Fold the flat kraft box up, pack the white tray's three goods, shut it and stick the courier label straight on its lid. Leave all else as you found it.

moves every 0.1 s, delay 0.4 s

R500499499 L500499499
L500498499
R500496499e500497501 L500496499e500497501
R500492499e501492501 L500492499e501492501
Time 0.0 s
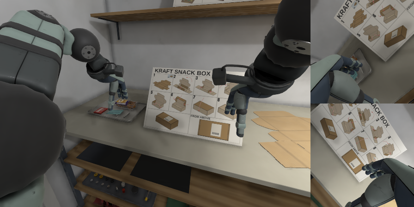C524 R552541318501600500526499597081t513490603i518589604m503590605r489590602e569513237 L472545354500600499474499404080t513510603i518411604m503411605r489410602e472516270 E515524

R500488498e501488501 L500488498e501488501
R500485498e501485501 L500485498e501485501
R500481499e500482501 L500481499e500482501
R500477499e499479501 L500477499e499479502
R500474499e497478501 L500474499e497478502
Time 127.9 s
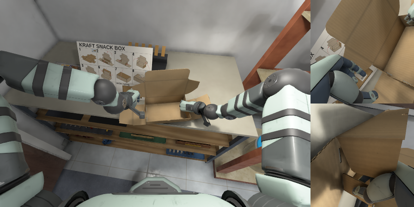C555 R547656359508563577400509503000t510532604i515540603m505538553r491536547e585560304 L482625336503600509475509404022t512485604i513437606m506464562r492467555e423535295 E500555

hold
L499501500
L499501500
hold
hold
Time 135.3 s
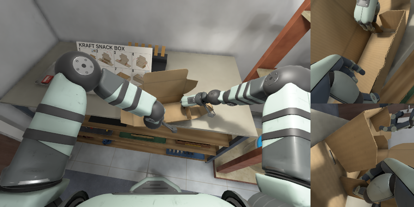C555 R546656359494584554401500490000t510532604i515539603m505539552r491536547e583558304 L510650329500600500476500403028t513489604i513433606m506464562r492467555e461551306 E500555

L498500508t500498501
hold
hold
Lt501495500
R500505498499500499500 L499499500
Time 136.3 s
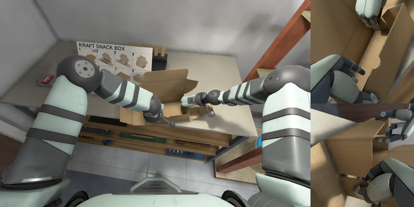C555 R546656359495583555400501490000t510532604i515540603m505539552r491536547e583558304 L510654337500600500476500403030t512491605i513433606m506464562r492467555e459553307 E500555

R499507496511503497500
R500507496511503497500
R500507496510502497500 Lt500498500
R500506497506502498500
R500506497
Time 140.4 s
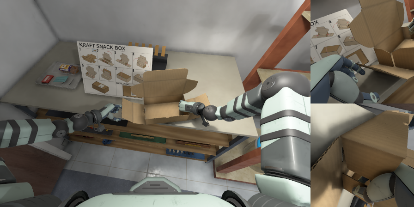C555 R545656359506559581400508501000t511532604i515539603m505538553r491536547e585562304 L460649338556582511469533411028t513489604i513433606m506464562r492467555e388571276 E500555

hold
hold
L508498502507509499500
L514496504514518498500
L517495505516522497500
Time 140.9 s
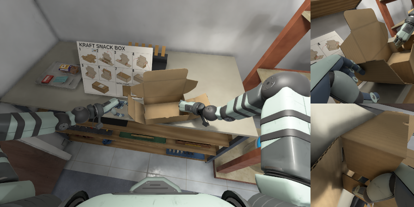C555 R545656359506559581400508501000t511532604i515539603m505538553r491536547e585562304 L465643339559580509453544424028t513489604i513433606m506464562r492467555e390570279 E500555

L518495504516522498500
L520497504517521499500
L522499505517521499500
L525501505516519500500
L528503505514516501500
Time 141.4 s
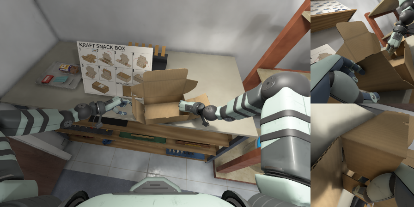C555 R545656359506559581400508501000t511532604i515539603m505538553r491536547e585562304 L470642341563577509440556443028t513489604i513433606m506464562r492467555e395572284 E500555

Rt512533481 L528508505509510501500
L526514504504505502500
L519517502501501505500
L512517500500500507500e511503506
L506511499
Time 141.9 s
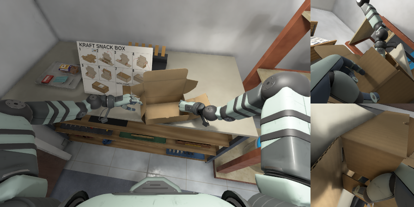C555 R545656359506559581400508501000t511532604i515539603m505538553r491536547e585562304 L482641343567574507427567486028t513489604i513433605m506464562r492467555e407578295 E500555

Li499500499
hold
hold
L502501500499500508500t500496500i501500500
L503502500498500515500t500495500i501500501
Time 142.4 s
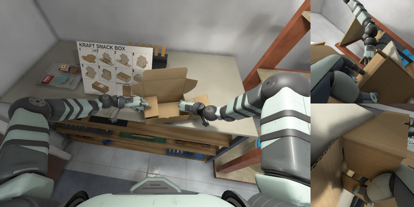C555 R545656359506559581400508501000t511532604i515539603m505538553r491536547e585562304 L490649344562578507422562492028t513489604i513432605m506464562r492467555e414582299 E500555

L503503500498500519500
L502504500498500519500t500496500
L502503500498500519500t500496500
L502503500498500519500
L501503500498499519500t500497500
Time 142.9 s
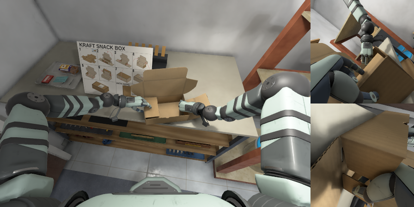C555 R545656359506559581400508501000t511532604i515539603m505538553r491536547e585562304 L491650345554584506416554491026t513486604i512432605m506464562r492467555e416576301 E500555

L500503500498499518500t500497500
L499503499498500518500t500497500
L498504499498500518500t500497500
L497504499498500514500t500497500
L497504500499500510500t500497500
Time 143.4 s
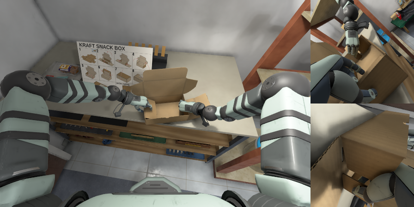C555 R545656359506559581400508501000t511532604i515539603m505538553r491536547e585562304 L491652345522598502403522489021t513481604i513432605m506464562r492467555e425560305 E500555

L496503499499500505500t500497500
L496503499t500497500
L496503499
L496503499t500497500
L496503499500500499500t499497500
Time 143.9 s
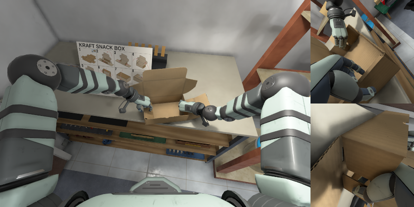C555 R545656359506559581400508501000t511532604i515539603m505538553r491536547e584562304 L489652345496600500401496489017t513477604i513431605m506464561r492467555e436551306 E500555

L495503499t499497500
R500506498500500499500 L495503499499500498500t500497500i500501500
L495503499t500497500i500501500
L495503499t500497500i500500499
L495503499500499499500t500497500i500500499
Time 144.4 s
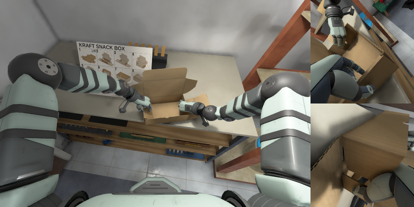C555 R545656359506559581400508501000t511532604i515539603m505538553r491536547e584562304 L488652344494600500401494489014t513474604i513431605m506463561r492467555e436551306 E500555

Lt500497500i500501500
L496503499t500497500i500501501
Lt500497500
Lt500496500i500501500
Lt500498500
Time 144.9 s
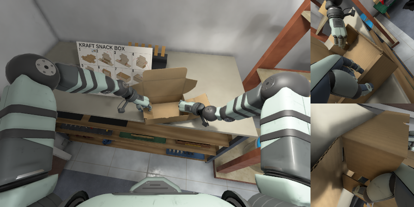C555 R545656359506558581400508502000t511532604i515539603m505538553r491536547e584563304 L488652344496600500401496489010t513469604i513428605m506463561r492467555e435551306 E500555

Lt500495498i500508500r500500499
Lm500500499
Lt500494498i500509500r500499498
Lt501494498i501507500
Lt501493497i501507499m500501499
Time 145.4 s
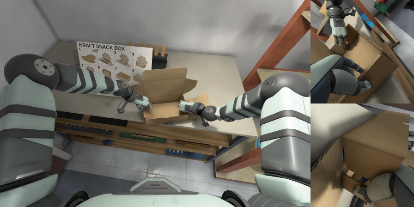C555 R545656359506558581400508502000t511532604i515539603m505538553r491536547e584563304 L487652344497600500401497489007t513465605i513427605m506463561r492467555e435551306 E500555

Lt501492497i501509499r500500499
Lt501491497i501510499r500500498
Lt501490496i501510499m500500499
Lt501488496i501510499
Lt501486495i501511499
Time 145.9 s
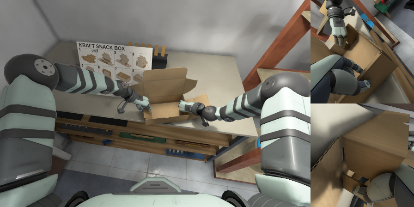C555 R545656359506558581400508502000t511532604i515539603m505538553r491536547e584563304 L487652344496600500401496489003t513463604i513431606m506463560r491466553e435551306 E500555

Lt501485494i500511498m500501499r500500499
Lt501483494i500512498
Lt502481493i501513497
Lt502480492i502513497
Lt503479490m500501499
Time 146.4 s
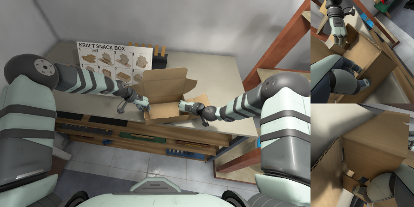C555 R545656359506558581400508502000t511532604i515539603m505538553r491536547e585563304 L487652344496600500401496489000t513461603i513437605m505462558r492466551e435551305 E500555

Lt502479489i501512496m500501499r500499499
Rt511533481i505478485 L500503499500500497500t502478489i501513496
L500502499500501492500t503477488i502514495m500501499e484513499
L499501499501501488500i502515495r500500499
L499501499501500486500t503475487i502515495
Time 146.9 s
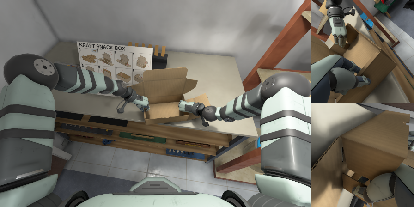C555 R545656359506558581400508502000t511532604i515539603m505538553r491536547e585563304 L487652344496600500401496489000t513458604i514443605m505462557r492466551e435551306 E500555

L499500498501500485500t503475486i502517494m500501498
L500500498501500485500t503474486i502518494r500500499
L500499499501500485500t504474485i503520493m500501498
L500498500502500486500
L499498500502500486500t504473484i504522492
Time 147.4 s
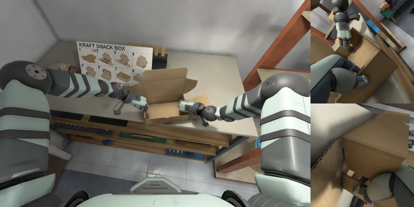C555 R545656359506558581400508502000t510532604i515539603m505538553r491536547e585562304 L487652344510600501401510489000t513457604i513443604m505462556r492465549e427556304 E500555

L500498500502500486500t504473483i503524490r500499499
L499499500501500488500
Lt504473483i504526489m500500498
hold
hold
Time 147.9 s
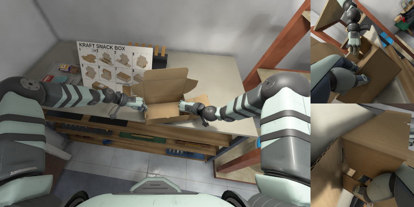C555 R545656359506558581400508502000t510532604i515539603m505538553r491536547e585562304 L486652344532595504406532489000t514455603i513442605m505462556r492465548e418566302 E500555

hold
hold
L501499499500500502500
L503500499499500509500
L504500499499500515500
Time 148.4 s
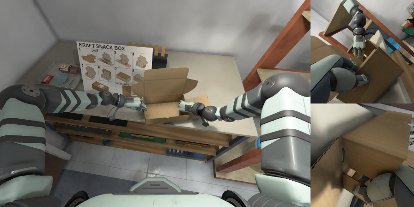C555 R545656359506558581400508502000t510532604i515539603m505538553r491536547e585562304 L486652344542590504410543490000t514455603i514442605m505462554r491464547e416571301 E500555

L504501500498500518500t504472482i503527488m500500499r500500499
L504502500498500519500
L505503500498500520500
L505505500498500518500
L504508500498500512500
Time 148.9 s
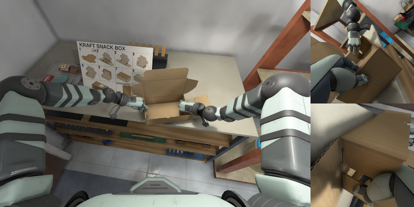C555 R545656359506558581400508502000t510532604i515539603m505538553r491536547e585563304 L487652344528596503405528489000t514454603i514442605m505462553r491464547e420564303 E500555

R501506499 L502510500498500507500
L501510500
hold
hold
L500512499t503472483i503522491
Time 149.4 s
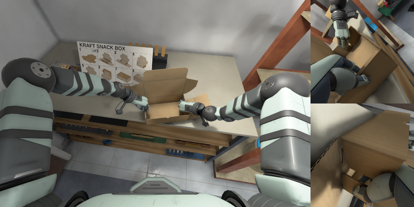C555 R545656360506558581400508502000t510532604i515539603m505538553r491536547e585563305 L487653345502600501401503489000t514456603i513444604m505462551r492464547e431554306 E500555

L500514499t502478489i502516495
L500516499t501482491i502512497
L499518499t501485493i502508498
Lt500487494i501506499
Lt500488495i500504499
Lt500489496i500503500
Lt500490496i500502500
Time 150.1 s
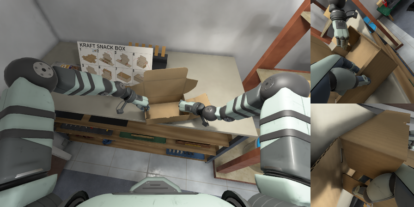C555 R545657360506558581400508502000t510532604i515539603m505538553r491536547e585563305 L488653345502600501401502489000t514458604i513445604m505462551r492464547e433554307 E500555

L498517499i500501500
hold
Lt499490496
R501505499498499500500t507520492i503487493 Lt501482493i501507498m500501504r500500501
R501504499498498500500t500502500i500499500 L497515499t502472485i502518493
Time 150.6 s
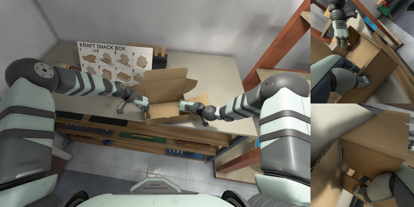C555 R545657361506558581400508502000t510532604i515539603m505538553r491536547e585563305 L488653346502600502401502489000t514460605i514445604m505462550r492464547e433554307 E500555

R501503499499497501500t500499500i500501500 L497514499t504466480i504523490
R501501499499497501500 L498513499t504466479m500500503
R501499500499497501500t501500499i500500499 Lt504466479i505525489
R500498500499497501500t501500499i500501499 L498512499
R500498500499498501500t501497500i500504500 Lr500500499
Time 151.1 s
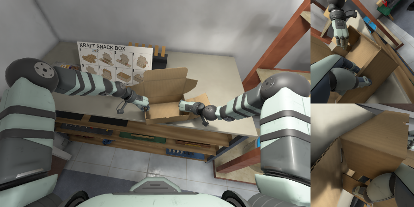C555 R545656360505559581400508501000t510531604i515540603m505538553r491536547e585563305 L488653346502600502401502490000t514460605i513446604m505462550r492464547e433554307 E500555

Rt502492500i499512501m500498503r500499504
Rt502489500i498516502m500499503r500498505
Rt502489500i499517502m500500505r500498506
R501496498498499501500t501490500i499514501m500500503r500499504
R503488494494498501500m500500506r500500503
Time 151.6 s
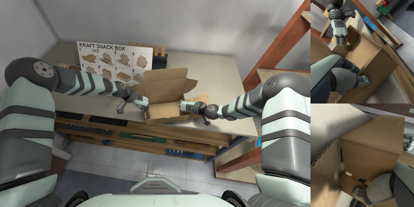C555 R545656359500560580400506496000t510528604i514542603m505538553r491536547e586562304 L488653345501600501401502490000t514459604i513446604m505462550r491464547e433553306 E500555

R505481490491497501500t500497500r500500502
R505479489489497502500m500500504
R506479490488499503500
R508478491486503504500
R511479493484508505500
